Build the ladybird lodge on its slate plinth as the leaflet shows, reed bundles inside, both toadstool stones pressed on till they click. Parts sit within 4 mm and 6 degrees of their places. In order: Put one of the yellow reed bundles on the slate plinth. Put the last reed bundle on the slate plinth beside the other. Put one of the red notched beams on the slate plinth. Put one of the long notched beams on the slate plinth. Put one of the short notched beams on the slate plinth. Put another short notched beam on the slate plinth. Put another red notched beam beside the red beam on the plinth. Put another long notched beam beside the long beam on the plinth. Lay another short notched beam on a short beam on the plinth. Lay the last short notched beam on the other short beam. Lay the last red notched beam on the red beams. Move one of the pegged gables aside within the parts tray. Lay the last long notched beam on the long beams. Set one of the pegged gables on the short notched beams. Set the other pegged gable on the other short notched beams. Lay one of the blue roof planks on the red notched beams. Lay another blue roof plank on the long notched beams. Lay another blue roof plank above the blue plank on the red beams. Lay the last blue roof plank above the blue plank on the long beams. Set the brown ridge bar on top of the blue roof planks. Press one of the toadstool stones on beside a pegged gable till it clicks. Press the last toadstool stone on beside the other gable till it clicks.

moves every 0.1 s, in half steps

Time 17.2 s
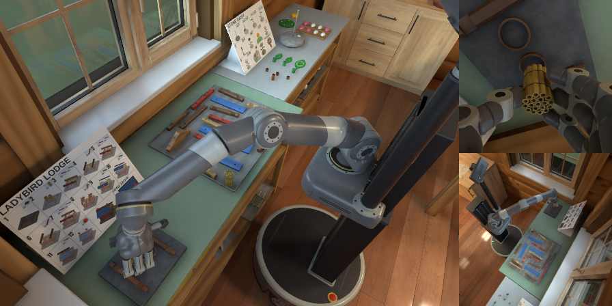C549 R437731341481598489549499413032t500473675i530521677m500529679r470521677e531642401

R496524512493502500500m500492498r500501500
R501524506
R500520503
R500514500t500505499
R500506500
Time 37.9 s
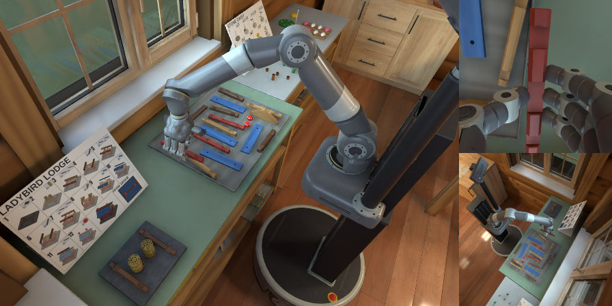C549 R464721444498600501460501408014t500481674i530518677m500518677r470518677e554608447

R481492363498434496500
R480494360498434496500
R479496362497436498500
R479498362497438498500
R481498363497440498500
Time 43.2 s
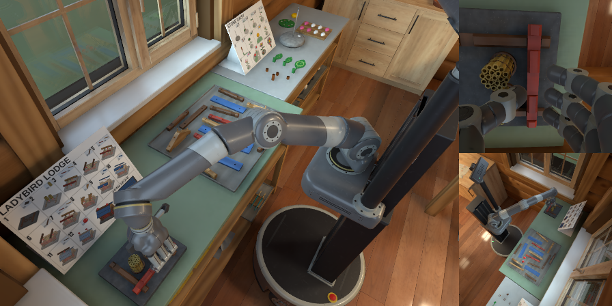C549 R454727346505600496584494445021t500477675i530521678m500521678r470522678e531641402

R546464572501514498500t500498501i500501500
R556468585501520498500
R564470598501526498500
R568472609501530498500
R574476614504534498500
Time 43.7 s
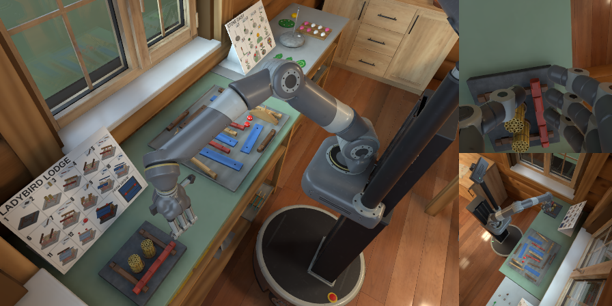C549 R469719370504600496570495429023t500476676i530522678m500522678r470522678e544616424

R576480615504536498500
R575482617502538497500
R574484618502538497500
R575488617503538500500
R575490617503538500500
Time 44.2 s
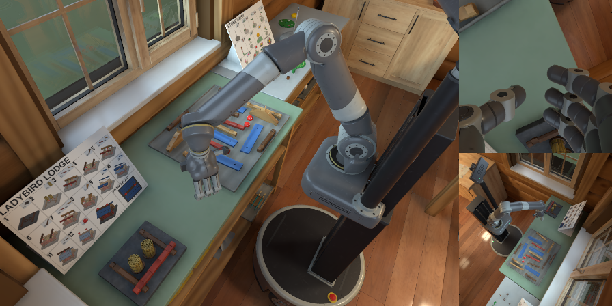C549 R488715399502600497545496411023t500476676i530522678m500522678r470522678e567596438

R576492618502538497500
R574496618502536497500
R572498617503534500500
R573502615503532500500
R573506613501530498500
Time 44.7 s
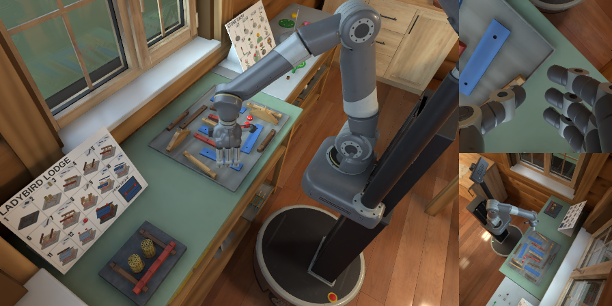C549 R510714434501600498509498400023t500476676i530522678m500522678r470522678e589586440

R564514598501524498500
R553518580501516498500
R535520554501510498500
R519520532
R508514513
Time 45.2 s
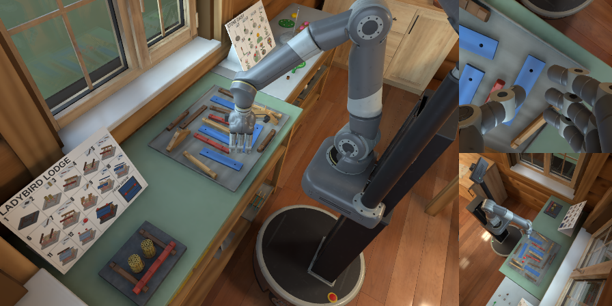C549 R523718453501600498494498400023t500476676i530522678m500522678r470522678e595585441

hold
hold
hold
R498500499 B500500498
B500500492
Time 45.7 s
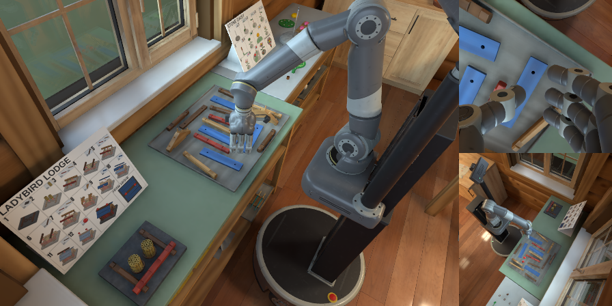C549 R523719454501600499494499400023t500476676i530522678m500522678r470522678e595585442

B500500483
B500500472
R502500501 B500500462
B500500453
R500500503500502500500 B500500445
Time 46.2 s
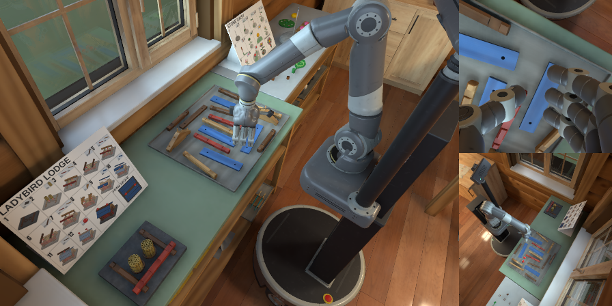C549 R528719466501600499483499402023t500476676i530522678m500522678r470522678e598585446

R500500503 B500500437
B500500431
B500500427
B500500424
B500500422
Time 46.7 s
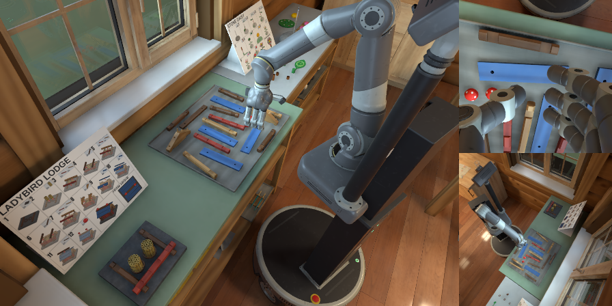C549 R544719492501600498457499410023t500476676i530522678m500522678r470522678e607585453

R502500501 B500500421
B500500422
B500500425
B500500430
B500500436
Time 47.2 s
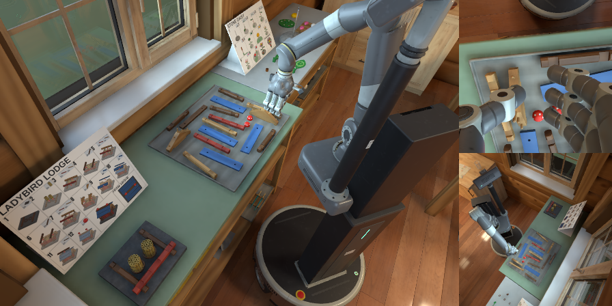C549 R570719514500600498433499426023t500476676i530522678m500522678r470522678e618585459

R498500499 B500500442
B500500450
B500500458
B500500468
B500500479
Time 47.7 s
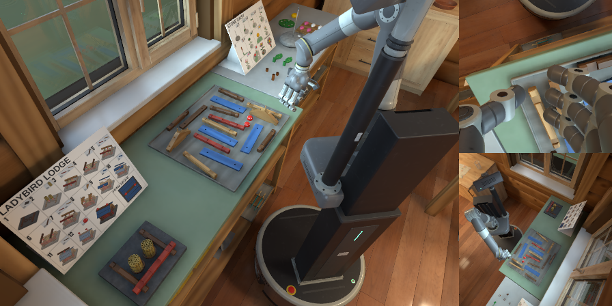C549 R588719523500600498421499439023t500476676i530522678m500522678r470522678e626585461

R498500499 B500500490
B498500497
B491500500
B482500501
B473500502
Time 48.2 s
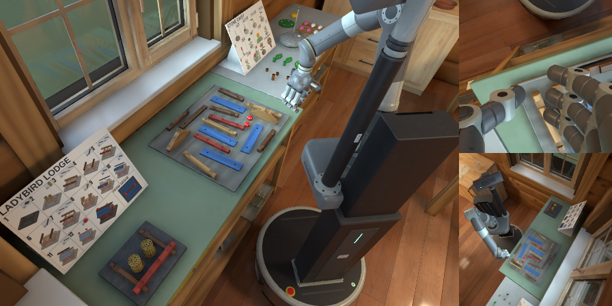C549 R590719520500600498419499441023t500476676i530522678m500522678r470522678e627585457

R500498497 B464500502
B457500502
B450500502
B444500502
B439500502
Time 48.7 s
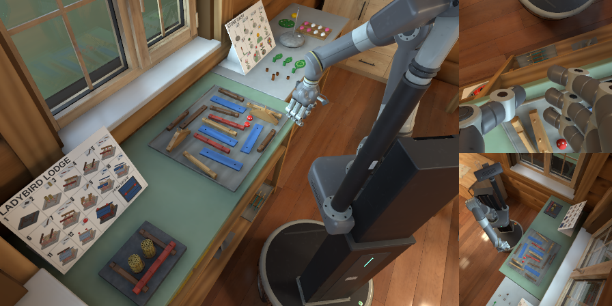C549 R592719498500600498420499440023t500476676i530522678m500522678r470522678e629585432

B435500503
B432500503
B431500503
B431500503
B432500503
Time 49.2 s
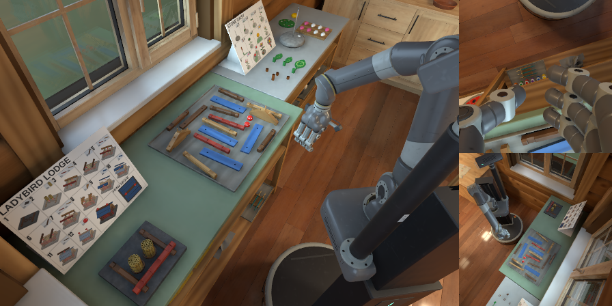C549 R595719462500600498420499440023t500476676i530522678m500522678r470522678e633585395

B434500503
B438500503
B442500502
B448500502
B454500502
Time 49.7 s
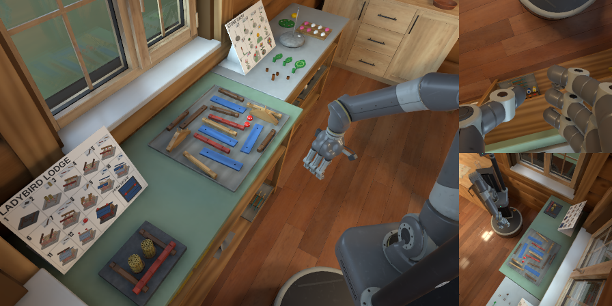C549 R599719424500600498421499439023t500476676i530522678m500522678r470522678e637585363

B461500502
B470500501
B479500501
B487500500
B496500501
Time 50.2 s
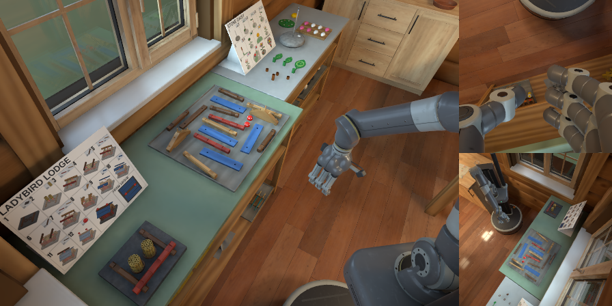C549 R600719409500600498421499438023t500476676i530522678m500522678r470522678e639585348

B504500506
B511500516
B518500527
R497500500500498500500 B524500537
B529501547
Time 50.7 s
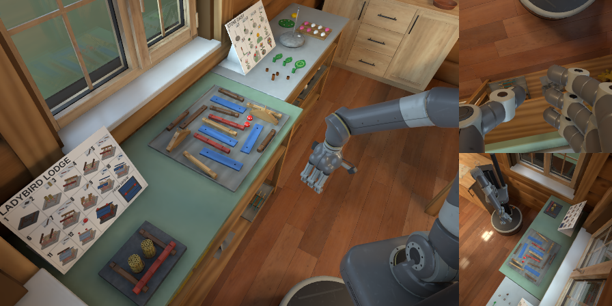C549 R591719413500600498427499432023t500476676i530522678m500522678r470522678e635585354

B535501557
R498500499 B539502562
B543502569
B546503573
B548503577
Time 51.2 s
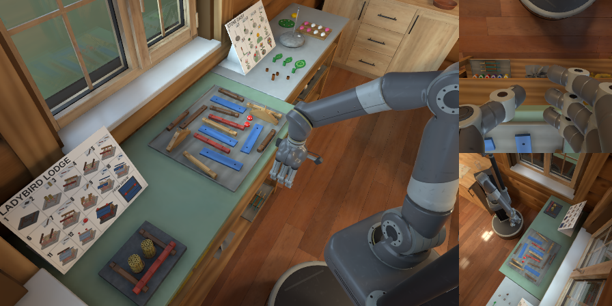C549 R561719417500600498446499416023t500476676i530522678m500522678r470522678e617585371

B549503578
B549504579
B549504579
B547503574
B544503569
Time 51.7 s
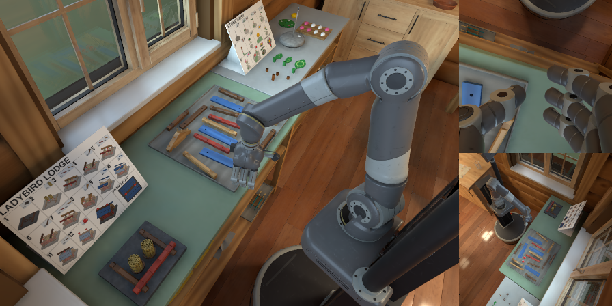C549 R523719413501600498473499404023t500476676i530522678m500522678r470522678e591585386

B541503566
B537502559
B532502550
B527502542
B521501532
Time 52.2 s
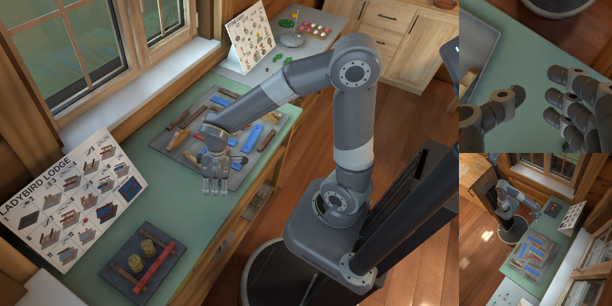C549 R498719403502600499494499400023t500476676i530522678m500522678r470522678e571585391

B514501520
R503500502 B507501511
hold
hold
hold
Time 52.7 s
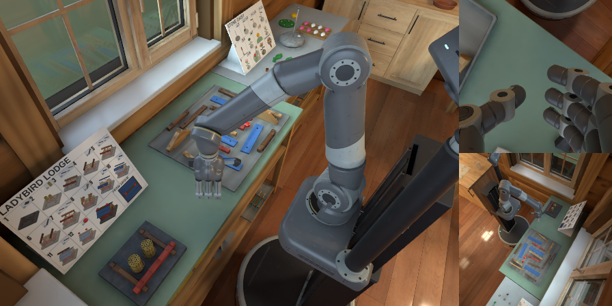C549 R494719401501600499498499400023t500476676i530522678m500522678r470522678e566585391

hold
R500488503 B500500500
R498478509
R493474532500506500500
R487478560500514500500
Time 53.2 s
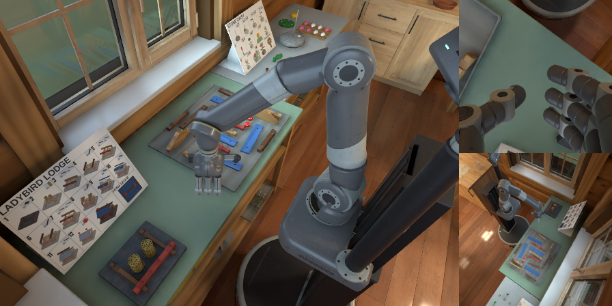C549 R493715404501600499496499400023t500476676i530522678m500522678r470522678e568584391

R480494590500528500500
R477516610500540500500
R475534619503548500500
R476546622503552500500
R476556615502550501500
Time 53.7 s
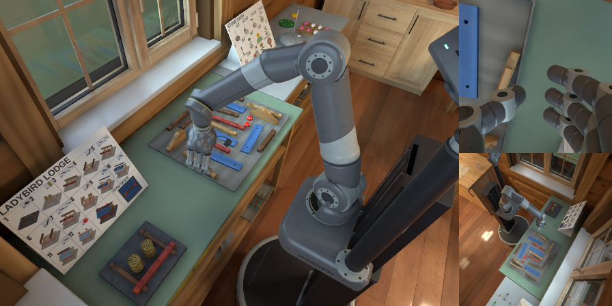C549 R487720433501600499459499409023t500476676i530522678m500522678r470522678e558591405

R477562608503546502500
R482560587503538502500
R487556560503526502500
R492542534503514502500
R496530515
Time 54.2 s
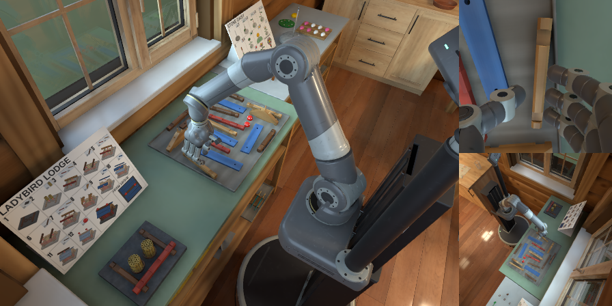C549 R483736454501600499434500425023t500476676i530522678m500522678r470522678e548602418

R498514503
hold
hold
hold
R498508499
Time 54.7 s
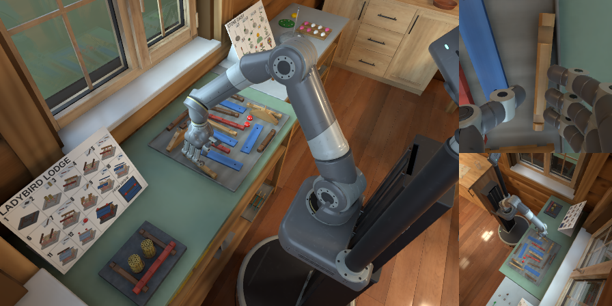C549 R482738455500600500434500425023t500476676i530522678m500522678r470522678e547602419

R497516498
R496530495
R496538495
R498536499
R502528504
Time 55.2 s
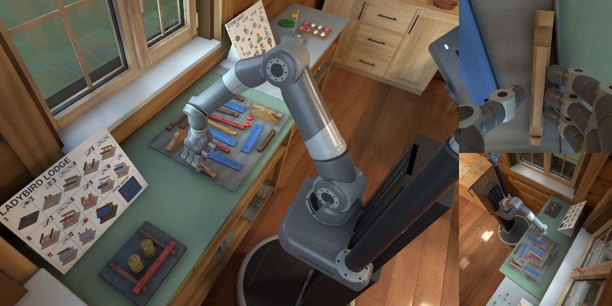C549 R482745454500600500434500425023t500476676i530522678m500522678r470522678e543606421

R505520504
R505514504
hold
hold
R500500500t500504500i500497500m500496500r500496500
Rt500505500i500496500r500495500
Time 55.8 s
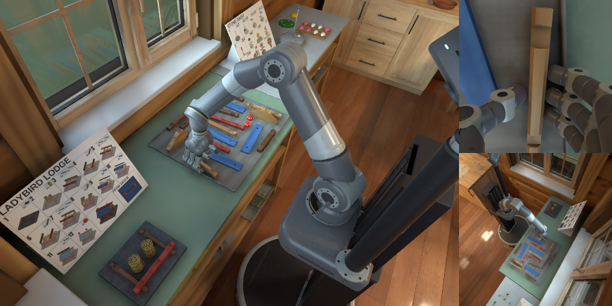C549 R482749454500600500434500425022t500476676i530522678m500522678r470522678e542607423

Rt500505500i500496500m500495500
Rt500501500i500496500m500496500r500496500
Rt500505498i500498499m500498499r500498499
Rt500515493i500494497m500493497r500493497
Rt500523490i500490496m500490496r500489496
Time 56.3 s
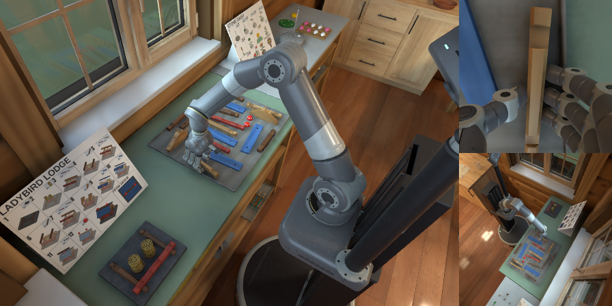C549 R482749454500600500434500425015t500480675i530519677m500518678r470518678e542607423

hold
Rt500522490i500489496m500488495r500488495
hold
hold
R500488500
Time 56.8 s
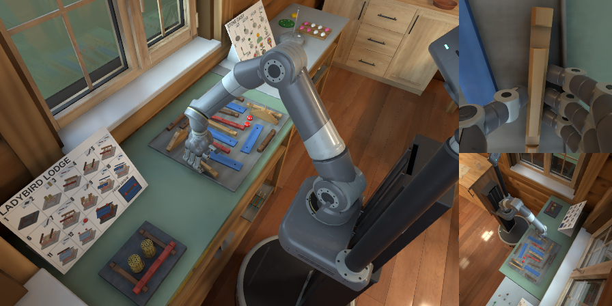C549 R482749454500600500434500425014t500481675i530519677m500518678r470518677e542607423

R500474497
R494456485500502500500
R484442468500506500500
R466438439500518500500
R450442410500530500500
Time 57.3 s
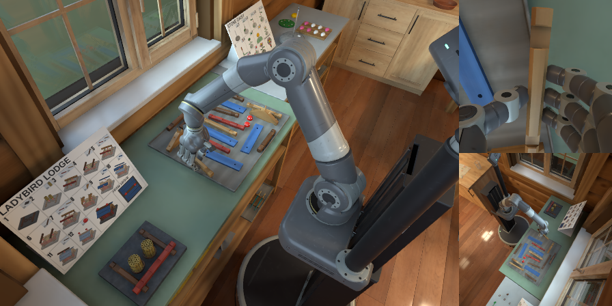C549 R478736447499600500429500430014t500481675i530519677m500518678r470518677e545601415

R443448392500540500500
R441454385502546501500
R437460385500552503500
R436466382499554502500
R436472382499556502500
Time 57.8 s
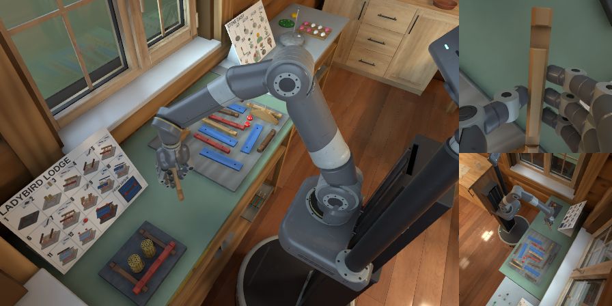C549 R460723413498600502404499473014t500481675i530519677m500518678r470518677e541597397

R435478381499556504500
R435482381499556504500
R436486379498556503500
R434492378498554503500
R435500381500552503500
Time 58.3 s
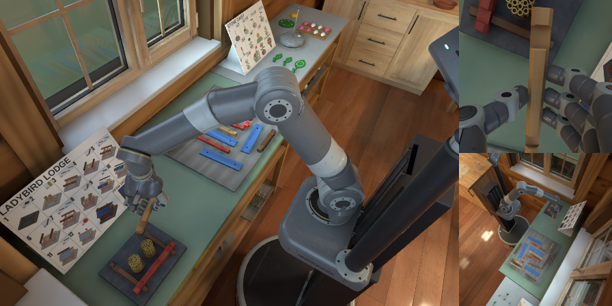C549 R442720379497600502403496525014t500481675i530519677m500518678r470518677e532601381

R436512382500546503500
R440526390499540504500
R453540412499530504500
R467548440498518503500
R481544468498508503500
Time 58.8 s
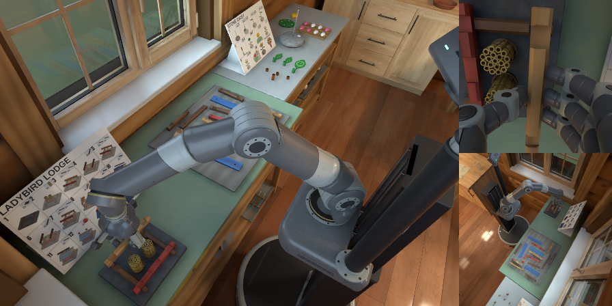C549 R429729355496600503415495552014t500481675i530519677m500518678r470518677e519613366

R493532490
R500514500
hold
R500500503
hold
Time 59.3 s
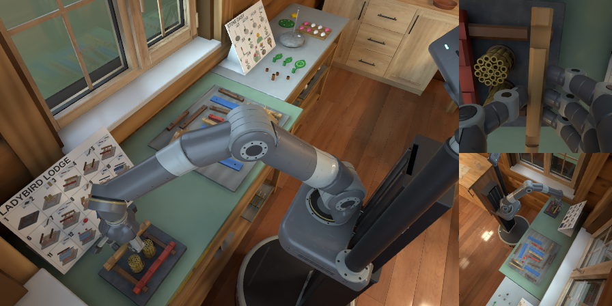C549 R429732355495600503415494552014t500481675i530519677m500518678r470518677e517615366

R502502501
R502510501
R502522501498498499500
R502538501
R502546501501498498500
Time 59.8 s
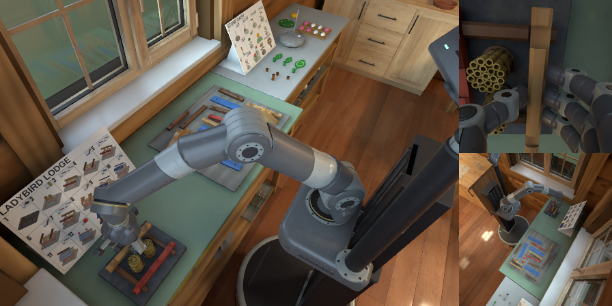C549 R429739355496600502414495552014t500481675i530519677m500518678r470518677e516617366

R501540498
R500530500
R499520502499500502500
R502514501
R502508501t500521491i500488496
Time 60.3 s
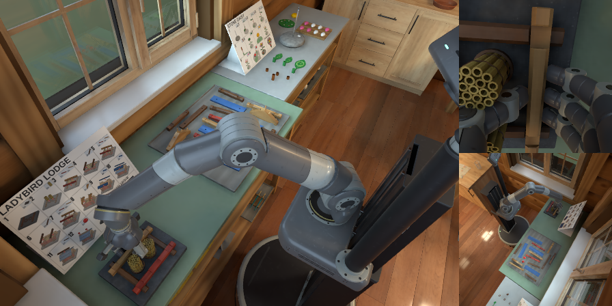C549 R429745355496600502414495551014t500481675i530519677m500518677r470518677e513620366

hold
Ri500487495m500487495
hold
R500500500
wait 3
Rt500518492i500489496m500489496r500489496
Rt500508498i500495499m500495499r500496499
Rt500499500i500501500m500501500r500501500
Rt500498500i500502500m500502500r500502500
Rt500497500i500503500m500503500r500503500
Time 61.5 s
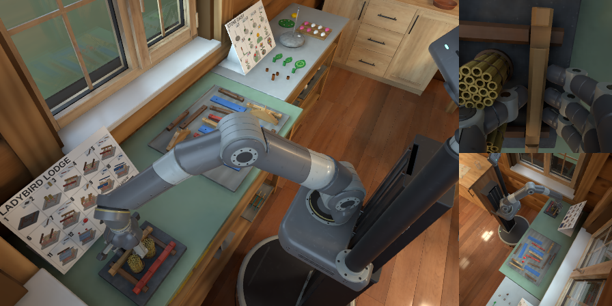C549 R429745355496600502414495551017t500479675i530520678m500520678r470520678e513620366

hold
hold
Ri500500499
hold
Rt500498500i500499500
hold
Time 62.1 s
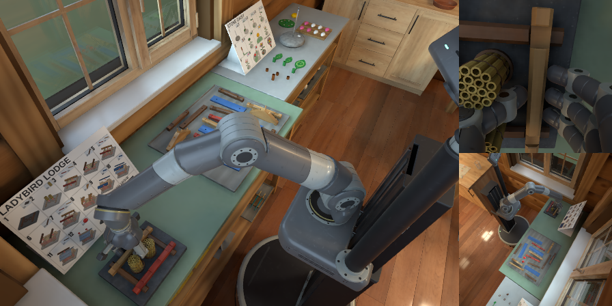C549 R429745355496600502414495551020t500478675i530522677m500522678r470522678e513620366

hold
hold
R500490500
R500476500
R500448500
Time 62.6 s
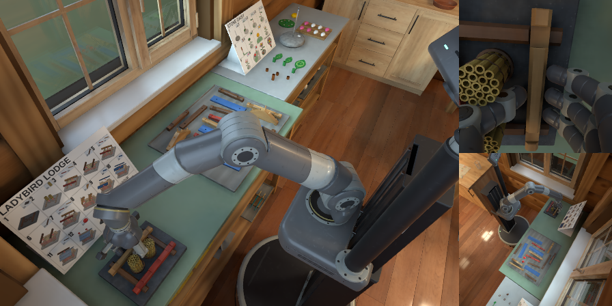C549 R429742355496600502414495551022t500477675i530521678m500522678r470522678e514619366

R502426501t500496500i500504500m500504500r500504500
R502422501t500487501i500513500m500513500r500513500
R505432506t500479501i500521500m500521500r500521500
R520448523501502498500t500473500i500524500m500524500r500524500
R542462544500506497500t500470500i500528500m500528500r500528500
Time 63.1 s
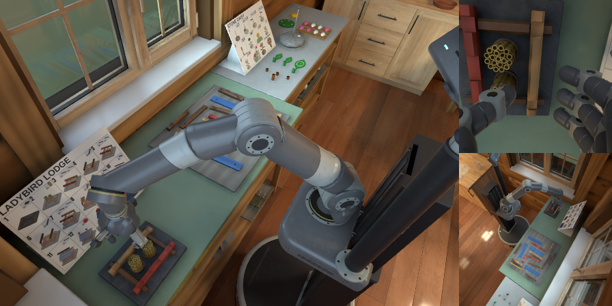C549 R431724357496600503415495552058t500459676i530540678m500540678r470540678e522610367

R565472569498514499500t500470500i500529500m500528500r500529500
R581480589498522499500t500471500i500529500m500526500r500529500
R593486600498528499500t500470499i500523500m500528499r500523500
R596492602498530499500t500474500i500524500m500523500r500524500
R597496601498534499500t500481499r500516499
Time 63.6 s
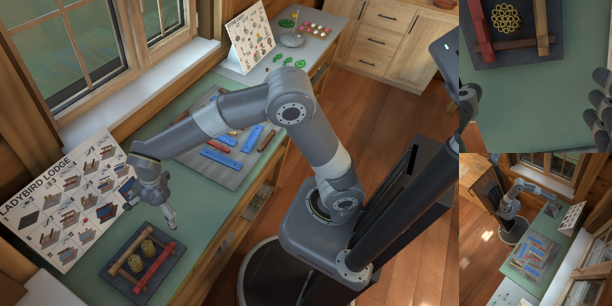C549 R453719381496600502427496568144t500416676i530581679m500583679r470582679e539596376

R596500602500536497500t500492499m500507499
R596502602500536497500t500497500m500502500
R596504602498538499500t500499500
R597506603498540499500
R597508603500540497500
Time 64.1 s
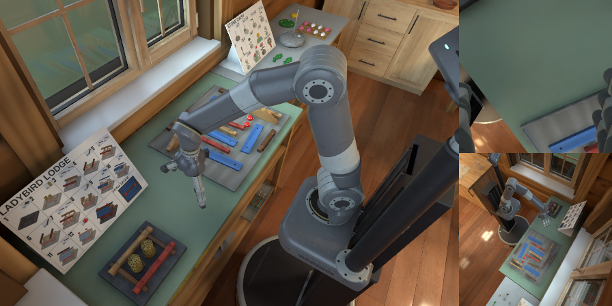C549 R477720406496600501453497588152t500407676i530591678m500591678r470590678e554588383

R596508602500540497500
R594508601498542499500
R596512602498542499500
R596512602500540497500
R596514602500540497500
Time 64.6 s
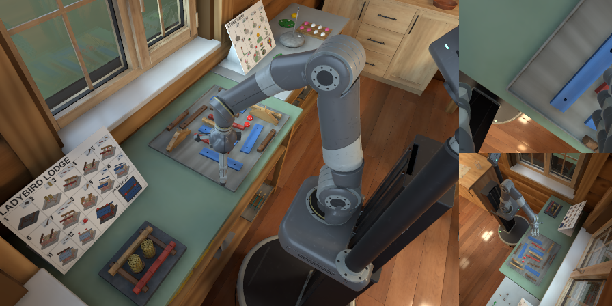C549 R506723438498600501494499600152t500407676i530590678m500590678r470590678e562586390

R597514601500540497500
R596516602500538497500
R594518601501536498500
R594520601501534498500
R594522601501534498500
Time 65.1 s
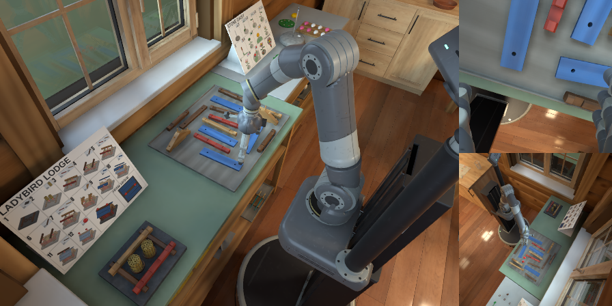C549 R533728466499600500530500595152t500407676i530590678m500590678r470590678e561589402

R593524600501532498500
R591528596501528498500
R577528581501522498500
R560528563503516500500
R537526541503508500500
